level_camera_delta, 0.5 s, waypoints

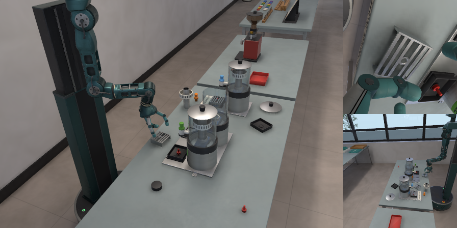R -133 941 1330, 31 93 -21, 77 -38 -51, 86, tips 0 19 126, 59 34 153, -58 34 152. Base. Camera 1008, -3 54 84, 100 5 0

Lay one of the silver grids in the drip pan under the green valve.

R498513500501502500499t500501498i500500500m501500500 B500500500
